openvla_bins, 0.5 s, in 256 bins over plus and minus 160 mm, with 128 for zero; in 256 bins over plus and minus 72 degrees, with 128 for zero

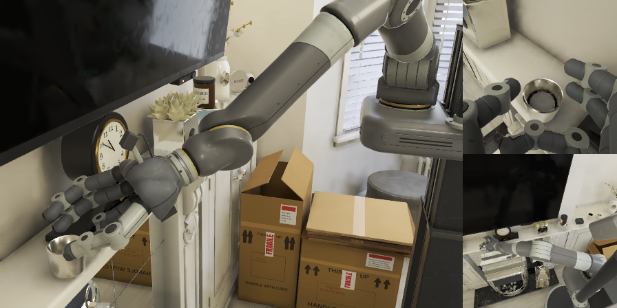R -234 120 671, -81 51 -30, -50 -32 80, 56, tips 0 -36 176, 30 37 179, 0 43 179, -30 -25 119. Camera 1504, 2 -94 -35

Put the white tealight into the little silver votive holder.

174 120 142 128 128 128 96 128 128 128 128 128 128 128 128 128 128 128 128
